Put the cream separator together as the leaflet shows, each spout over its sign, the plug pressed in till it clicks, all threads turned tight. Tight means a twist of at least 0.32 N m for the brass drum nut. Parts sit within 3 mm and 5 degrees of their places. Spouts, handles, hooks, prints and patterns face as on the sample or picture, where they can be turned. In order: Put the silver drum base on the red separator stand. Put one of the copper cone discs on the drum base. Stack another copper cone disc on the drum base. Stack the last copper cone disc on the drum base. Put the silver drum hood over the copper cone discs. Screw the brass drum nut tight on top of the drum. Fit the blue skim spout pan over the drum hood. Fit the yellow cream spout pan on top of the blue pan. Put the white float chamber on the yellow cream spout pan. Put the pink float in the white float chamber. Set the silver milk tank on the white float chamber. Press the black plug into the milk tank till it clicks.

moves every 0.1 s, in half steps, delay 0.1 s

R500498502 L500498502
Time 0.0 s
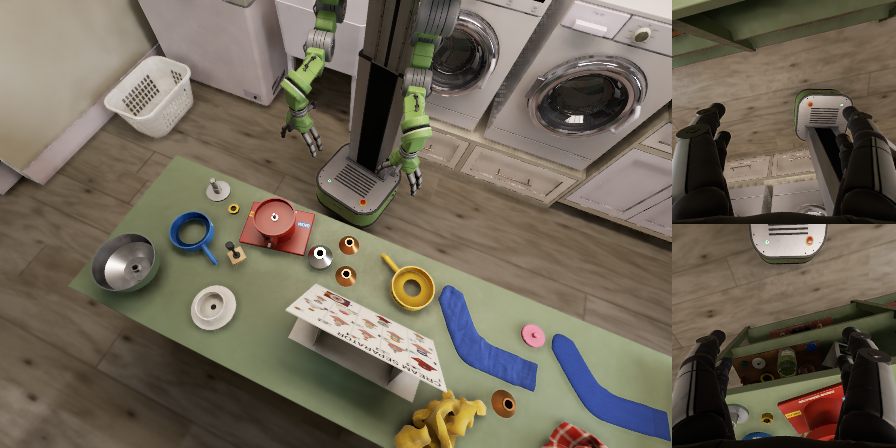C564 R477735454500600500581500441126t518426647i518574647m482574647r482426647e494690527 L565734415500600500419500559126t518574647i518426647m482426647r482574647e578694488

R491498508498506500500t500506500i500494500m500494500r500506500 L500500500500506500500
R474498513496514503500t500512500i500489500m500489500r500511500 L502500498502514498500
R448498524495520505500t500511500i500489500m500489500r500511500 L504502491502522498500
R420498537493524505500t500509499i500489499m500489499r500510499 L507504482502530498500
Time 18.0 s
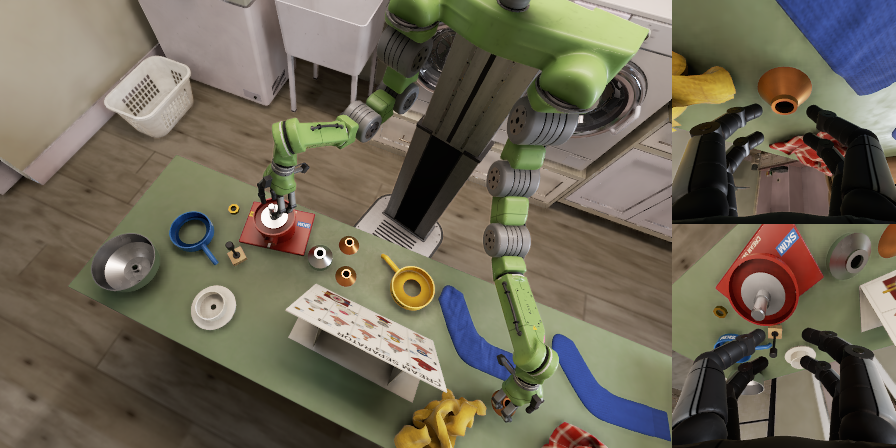C564 R464705369475595480563500422040t518472647i518528647m482527646r482472646e528682431 L639754236516587453595500533049t518532647i518468647m482468647r482532647e630702344

L503512495
hold
hold
hold
hold
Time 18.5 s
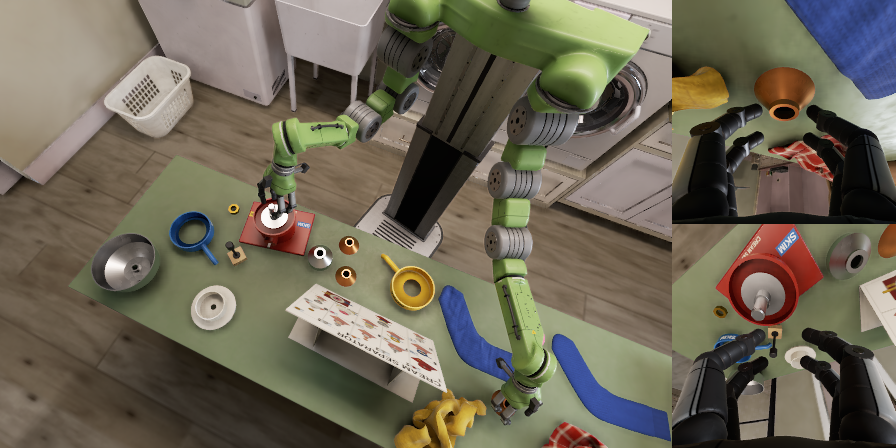C564 R464705370475595480563500422040t518472647i518528647m482527646r482472646e528682431 L639756235516587453594500533049t518532647i518468647m482468647r482532647e630701342

L500498502t500494500i500506500m500506500r500494500
Lt500488500i500511500m500511500r500489500
Lt500487500i500512500m500512500r500488500
Lt500498500i500502500m500502500r500498500
Lt500497498i500506498m500504498r500496498
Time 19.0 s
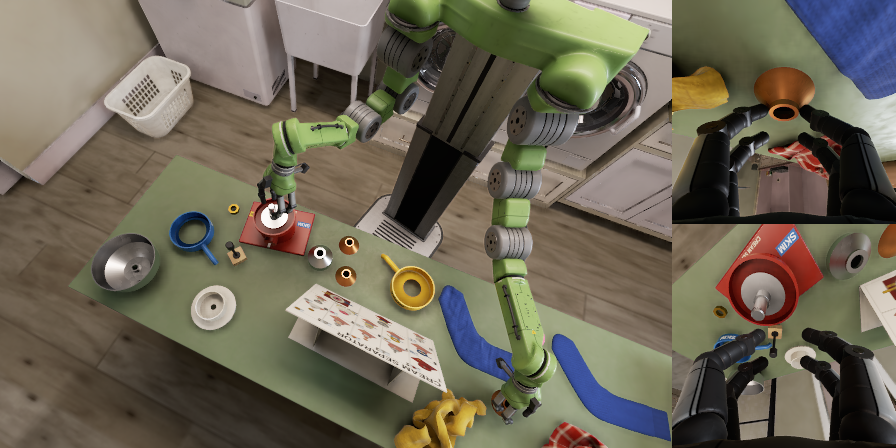C564 R464705369475595480563500422040t518472647i518528647m482527646r482472646e528682431 L639756235516587453595500533033t518524647i518474647m482476647r482524647e630701342

Lt500495498i500509497m500505498r500495498
L497488505500502498500t500492498i500510497m500508498r500492498
L494468510500506498500
L481452525500512500500t500493498i500509498m500504499r500495499
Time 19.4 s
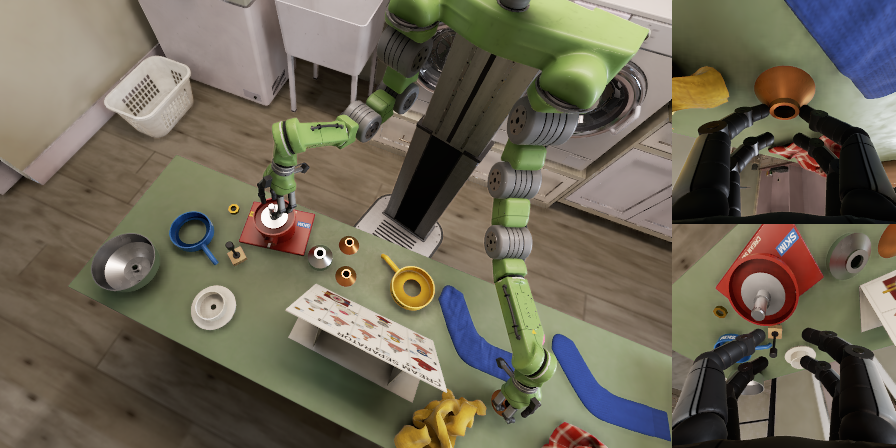C564 R464705369475595480563500422040t518472647i518528647m482527646r482472646e528682431 L639756235516586452595500532029t518522647i518477646m482482645r482518645e630701343

L460446550500520500500t500492498i500512497m500505499r500495499
L442450569500524500500t500491497i500513496m500505498r500495498
L431454577500522500500t500490497i500515496m500506498r500495498
L429458576500520500500t500489497i500516496r500496499
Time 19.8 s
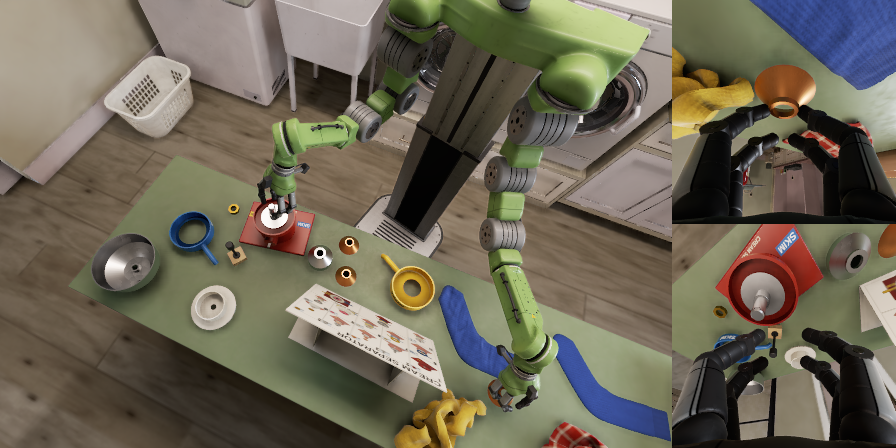C564 R464705369475595480563500422040t518472647i518528647m482527646r482472646e528682431 L632746244510586450598500520028t518521647i518477646m482487644r482512644e629705351

L427460574502520500500
L426462570502520502500
L423462569500520502500
L421464567500518500500
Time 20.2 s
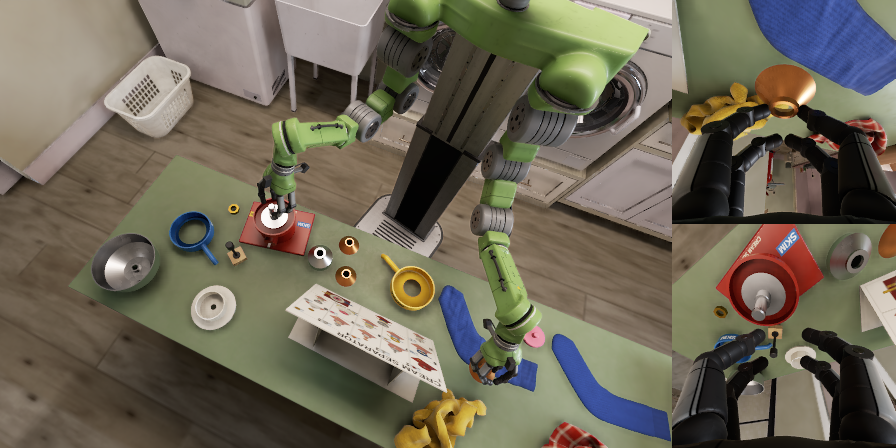C564 R464705370475595480563500422040t518472647i518528647m482527646r482472646e528682431 L616737259503586449600500506027t518521647i518478647m482491642r482509643e626708363

Re498498498 L419462566502518500500e484506528
L416462562502518502500
L413462559502518502500
L412462557500516500500
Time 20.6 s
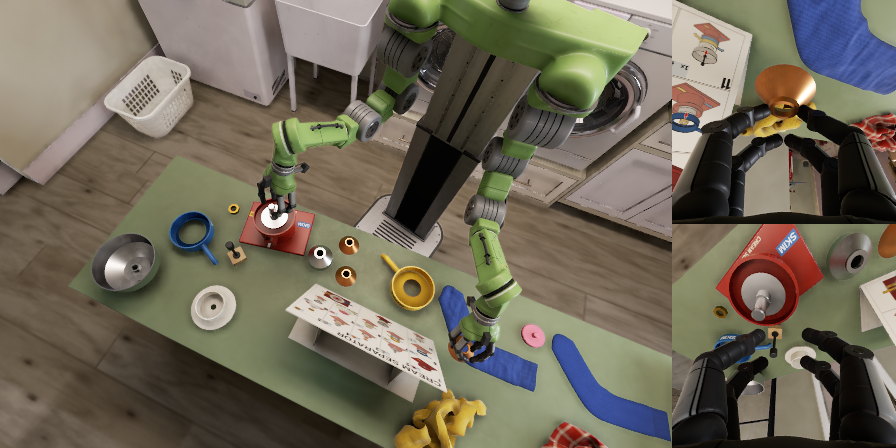C564 R464705370475595480563500422040t518472647i518528647m482527646r482472646e528682431 L599730272497586449600499492027t518521647i518478647m482491642r482508643e623709370

L412462555500516500500
L409464551502516502500
L409464549502516502500
L408464548500516502500
